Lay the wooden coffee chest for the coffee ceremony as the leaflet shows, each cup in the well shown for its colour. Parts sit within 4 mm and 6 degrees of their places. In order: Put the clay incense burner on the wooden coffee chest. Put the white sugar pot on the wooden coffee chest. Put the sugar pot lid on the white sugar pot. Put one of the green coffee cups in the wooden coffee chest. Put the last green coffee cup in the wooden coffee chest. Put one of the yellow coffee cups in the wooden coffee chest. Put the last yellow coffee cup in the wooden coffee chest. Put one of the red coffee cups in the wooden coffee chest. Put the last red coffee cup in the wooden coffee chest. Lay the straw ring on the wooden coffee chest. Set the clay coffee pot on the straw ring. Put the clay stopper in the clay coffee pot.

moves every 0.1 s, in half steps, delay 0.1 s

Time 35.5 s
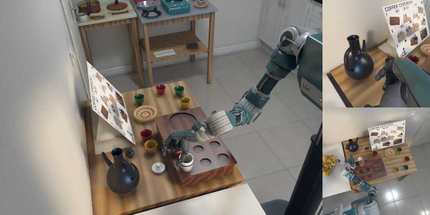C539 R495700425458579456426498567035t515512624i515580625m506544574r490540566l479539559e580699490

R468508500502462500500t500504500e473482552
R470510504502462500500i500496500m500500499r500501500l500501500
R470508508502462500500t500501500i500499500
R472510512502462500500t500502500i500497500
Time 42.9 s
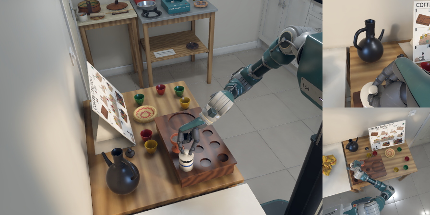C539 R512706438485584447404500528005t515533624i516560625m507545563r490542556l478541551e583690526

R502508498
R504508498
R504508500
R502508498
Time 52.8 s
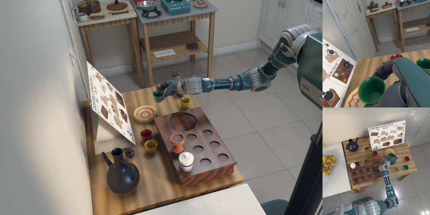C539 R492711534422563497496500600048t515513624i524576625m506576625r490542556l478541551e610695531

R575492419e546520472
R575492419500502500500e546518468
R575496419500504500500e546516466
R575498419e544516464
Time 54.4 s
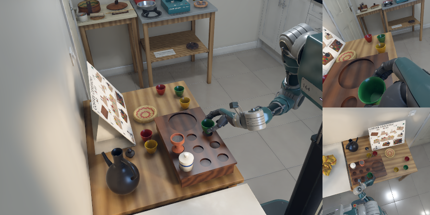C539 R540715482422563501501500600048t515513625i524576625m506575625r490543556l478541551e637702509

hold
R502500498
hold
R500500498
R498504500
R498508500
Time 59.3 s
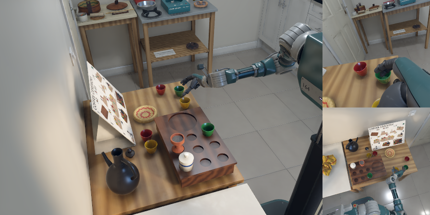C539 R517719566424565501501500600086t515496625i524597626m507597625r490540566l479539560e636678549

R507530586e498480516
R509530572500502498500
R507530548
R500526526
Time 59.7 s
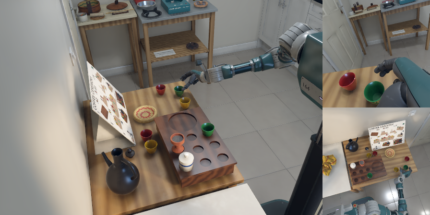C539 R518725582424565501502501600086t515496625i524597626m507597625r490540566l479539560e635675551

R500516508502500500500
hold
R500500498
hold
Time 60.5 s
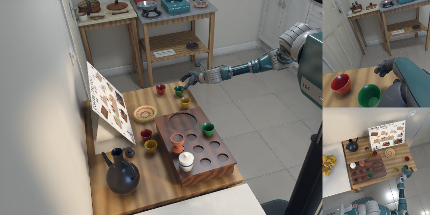C539 R517731584424565501502500600076t515501625i524592626m507592625r490540566l479539560e632679549

R480538496t500510500i500489500m500488500
R490522496t500510500i500489500m500488500
R500506498t500510500i500494500m500495500
Rt500508500i500495500m500495500
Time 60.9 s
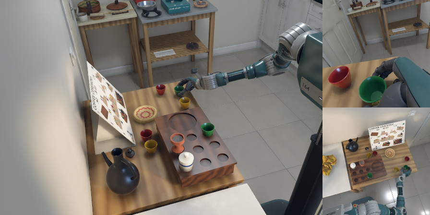C539 R513737584424565501501500600049t515513625i524578626m507577625r490540566l479539560e628682547

Rt500500499i500498500m500499500
Rt501504499i499496499m500496499r500500498l500500498
Rt501508499i499494499m500494498r500500497l501500497
Rt501510499
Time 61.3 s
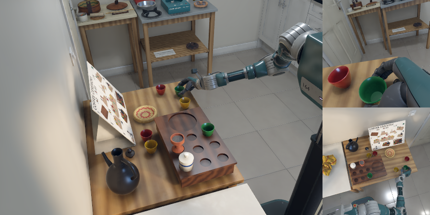C539 R513737584424565501502500600049t515513624i524577625m507576625r490540565l479539559e628682547

Rt501512499i500493499m500494499r500500497l501501497
Rt501512499r500500497
Rl500500498
Rr500500497l500500498
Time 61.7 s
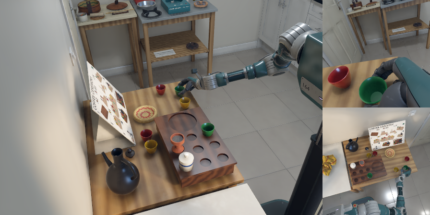C539 R513737584424565501502500600047t515514624i524576625m507575625r491540561l479540555e628682547

R500496498
Rt501512499m499494499r499500497l500501498
hold
hold
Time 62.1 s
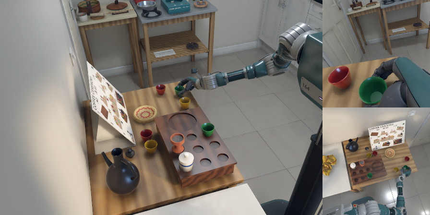C539 R513737584424565501502500600047t515514624i524576625m506575625r490540558l479540553e628682547

R502486496r500501499l500501498
R504470490500498500500
R506454474500496500500
R508448456500494500500r500502499e520474520
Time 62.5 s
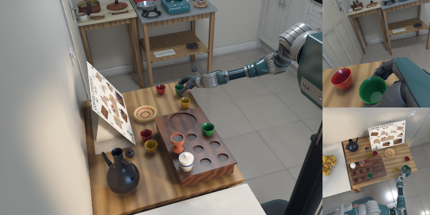C539 R514730580424565500500500600047t515514624i524576625m506575625r490541557l478541551e630680548

R509444434500490500500e522474520
R511444418500486500500e526478514
R513448408500484500500e524486506
R513454402500484500500e520490502
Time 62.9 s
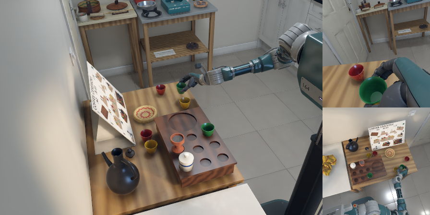C539 R517719562425566493490500600047t515514624i524576625m506575625r490542556l478541551e636676551

R513460398500484500500e514494500
R513462396500482500500e510496500
R513466396500482500500e506500498
R513468396500482500500e500504496
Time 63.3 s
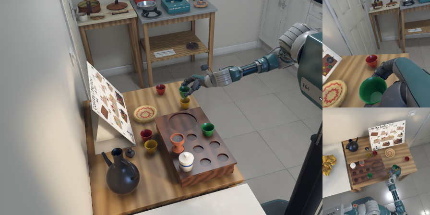C539 R519712540427566484478500598047t515514624i524576625m506575625r490542556l478541551e639675550

R513470394500482500500e494508494
R515474392500482500500e490512492
R515476392500484500500e486516490
R513478392498484500500e480520486
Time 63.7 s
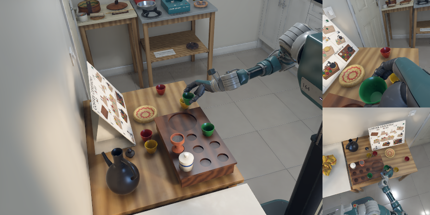C539 R522706517429566475466500594047t515514624i524576625m506575625r490542556l478541551e637678548

R513480392498482500500e476526482
R513482392500482500500e474530478
R515484392500482500500e472534472
R513488390500482500500e470536464
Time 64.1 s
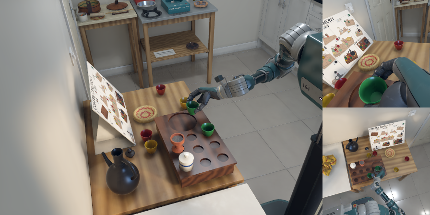C539 R525702494433566466455500589047t515514624i524576625m506575625r490542556l478541551e631685543

R513492390500480500500e470540456
R515492390500480500500e471540452
R515496390500482498500e473540446
R515502390498482500500t500512498i499494499m501494498r500501499e475536442
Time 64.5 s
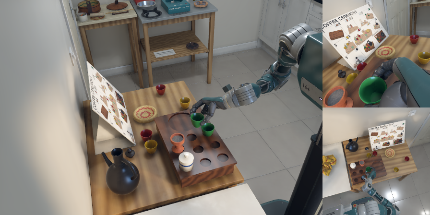C539 R528701474437566459445500583047t515514624i524576625m506575625r490542556l478541551e624695531

R515508390498482500500e479534440
R515514394500482500500e481530442
R513522404500484500500e487522448
R513532416500486500500e494516458
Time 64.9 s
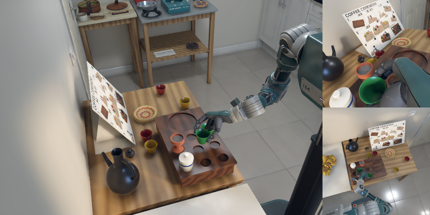C539 R531705451443566452435500576047t514514624i524576625m507575625r490543556l478541551e620702518

R511538436500488500500
R508540456498492500500
R506538476498496500500
R504532488
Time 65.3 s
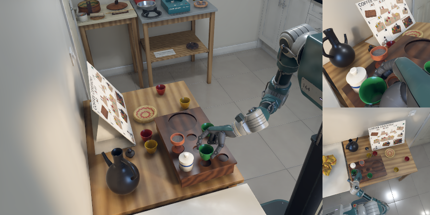C539 R532714441446566448431500572047t514514624i524576625m507575625r490543556l478541551e621703513

R504516496
R502504498
hold
hold
hold
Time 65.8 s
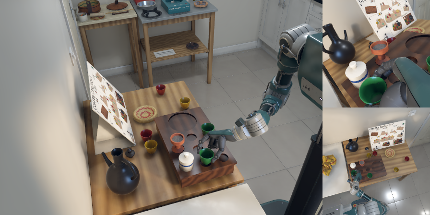C539 R532715440446566448431500572047t514514624i524576625m507575625r490543556l478541551e622703513

R502502500
R500504500
R500508500t502512499
R502508500
R502508500
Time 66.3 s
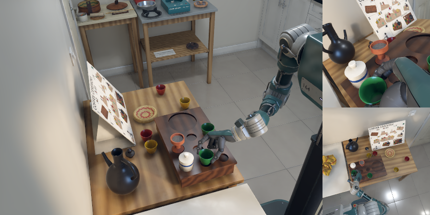C539 R532717441446566448431500572047t515513624i524576625m507575625r490543556l478541551e622703514

R502508498
R502508498e494498506
R502508498
hold
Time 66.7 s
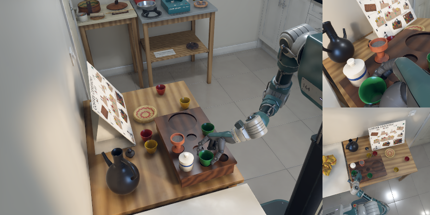C539 R532719441446566448431500572047t515513624i524576625m507575625r490543556l478541551e621703514

hold
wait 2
Rt501509500i499496500m500496499
Rt500503500i500499500m500498500
R502498498t500499500i500501500m500501500
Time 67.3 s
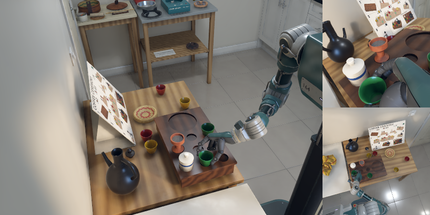C539 R532719441446566448431500572048t515513624i524576625m507575625r490543556l478541551e621703515

Rt500499500i500501500m500501500
Rt500498500i500502500m500502500
R502496500t500498500i500503500m500503500
R504482500t500495500i500507500m500507500r500499501l500499501
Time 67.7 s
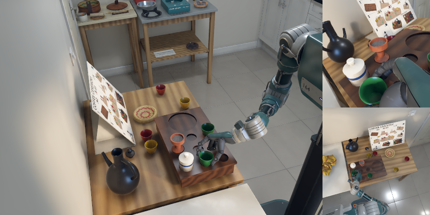C539 R532718441446566448431500572053t515510624i524579625m507578625r490543556l478541551e621703514

R502464500502500500500t500491500i500512500m500513500r500499502l501498503
R490440494504498498500t500486500i500515500m500516500r500498506l501498505
R474426486506496496500i500513500m500514500r500499504l500499504e446510469
R446430479510494492500t500494500r500497504e413510453
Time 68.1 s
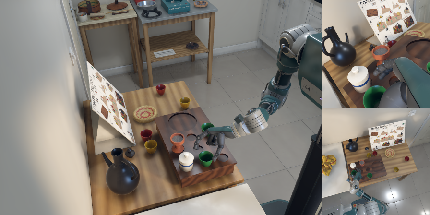C539 R529707440448568449430500571081t515498624i524594625m507594625r490541560l479539555e616704511

R420444475516492488500m499504500r500498504l500500502e391504441
R402466479522490484500e381492445
R396484489524488484500l501500502e384478459
R396498505526488482500r500501501e396470477
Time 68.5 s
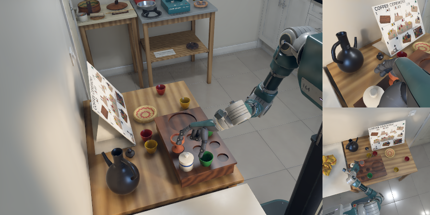C539 R507700437461582457424497565086t515496624i524597625m506598625r490539564l479539557e592703500

R402506517528486482500r500501501l500500502e406464489
R408514529528486482500r500501501l500500502e418462499
R412520541528486482500r500501501e428460507
R421526553528486480500e438460515
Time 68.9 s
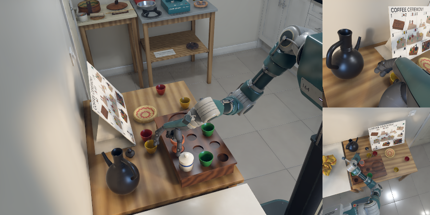C539 R487704445478593473417497556086t515496624i524597625m506598625r491540565l479539559e574695499

R431530565528488482500e446462521
R443534573528488482500e460466528
R453538581526488484500e470470532
R467542584522490486500e484478538
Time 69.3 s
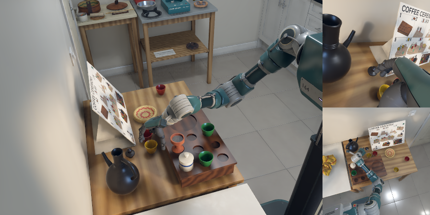C539 R477711459491599488413498549086t515496624i524597625m506598625r491541566l479539560e565687504

R481548584520490488500
R493550574514492492500
R503550558510496494500
R506544536
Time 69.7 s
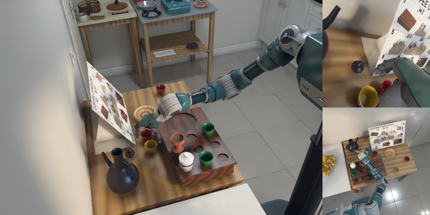C539 R474722476500600499410500544086t515496624i524597625m506598625r491541566l479539560e566686512

R504536516504500500500
R504520504502500500500
hold
hold
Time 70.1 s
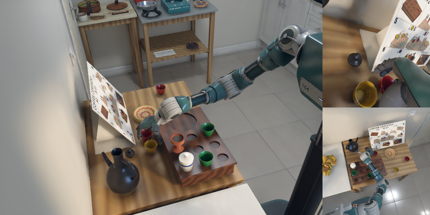C539 R475727478500600500410500544086t515496624i524597625m506598625r491541566l479539560e567687513

R502498500
R502502500t500502500i500497500m500497500
R504520500t500508500i500492500m500492500
R504538500t500512500i500488500m500488500
R504544500t500511500i500488500m500488500
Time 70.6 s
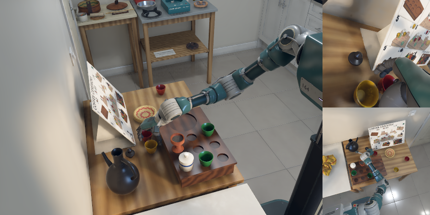C539 R475733479500600500410500544067t515505625i524587625m506588625r491541566l479539560e568688512

R502536500t500511500i500488500m500488500
R504522498t500510500i500489500m500488500
Rt500510500i500495500m500495500
Rt500498500i500499500m500495500
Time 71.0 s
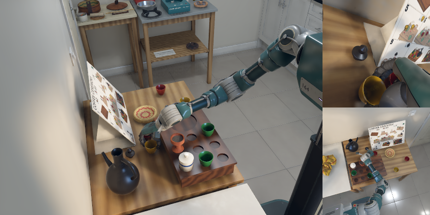C539 R475737479500600500410500544049t515514625i524578626m506578626r491541566l479539560e569689511

Rt501501499i499497499m500500499
Rt501505499i499494499m500497499r499500498l500500498
Rt501512499i499494499m500497499r499500497l501500497
Rt501511499
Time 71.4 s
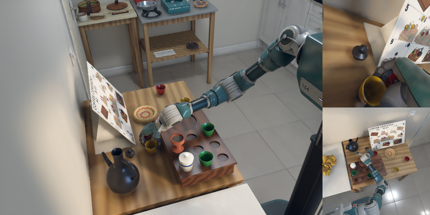C539 R475737479500600500410500544048t515513624i524577625m506576625r490541564l479539558e569689511

Rt501512499i500493500m500495499r500500497l501501497
R502496500m500494499r500500497
R502482500i499492499l500500498
R504466498r500500497l500500498
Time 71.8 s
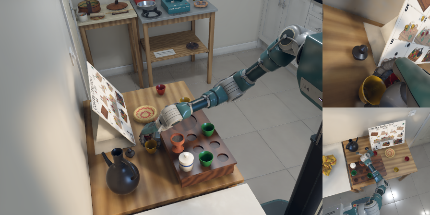C539 R475736479500600500410500544047t515514624i524577626m506575625r490540561l479540555e569689512

R506444496500496500500
R512428496500494500500r500501497l500501498e490484522
R520410494500488500500e490480530
R532400488500482500500e492480532
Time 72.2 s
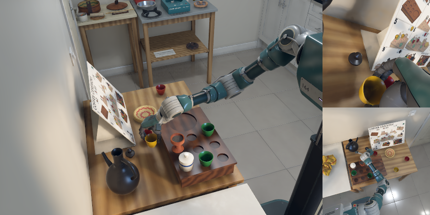C539 R478719478500600500407500538047t515514624i524577625m506575625r490541558l478541553e568686516

R544396482500476500500t500512499r500501498l500501498e496480534
R554402479500470500500
R562414475500464500500
R566428473500460500500r500502499
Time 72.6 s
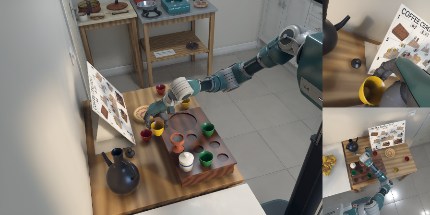C539 R489699473499600500401499516047t514514624i524576625m506575625r490542556l478542551e568682524

R568442473500460498500
R568454473500460498500
R568468471500460500500
R568478471500460500500
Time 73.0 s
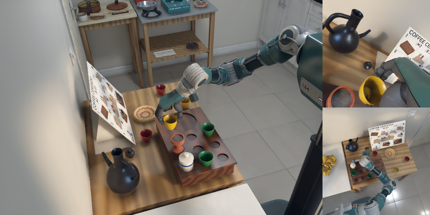C539 R503691467499600500401499486047t514514624i524576625m506575625r490543555l478542551e571680530

R570490473500462498500
R568502473500462498500
R568524473500460500500
R566542473498462500500
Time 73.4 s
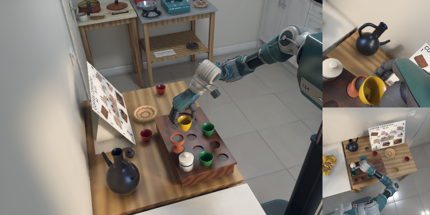C539 R515692463500600501407500462047t514514624i524576625m506575625r490543555l478542551e576679536

R556560477498468500500
R544574482500476500500
R528574488500484500500
R516564492500492500500t502512499
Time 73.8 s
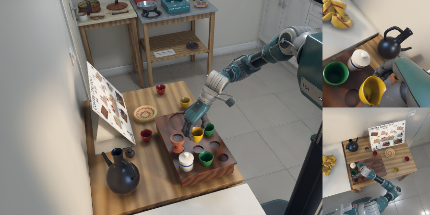C539 R525708459500600500417500445047t514514624i524576625m506575625r490543555l478542551e586682540

R508548496500496500500
R506534498
R504518500
hold
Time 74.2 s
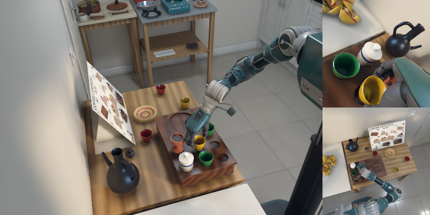C539 R526715459500600500417500444047t515514624i524576625m506575625r490543555l478542551e589683540

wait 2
R502500498
R502502496
R502504496
R502506498
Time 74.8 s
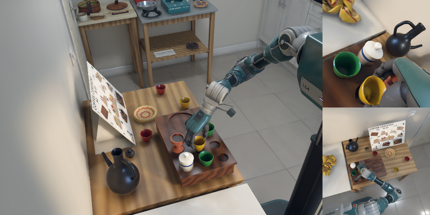C539 R525715458500600500417500444047t515514624i524576625m506575625r490543555l478542551e589683540

R502508500
R502508498
R502508498
R504508498
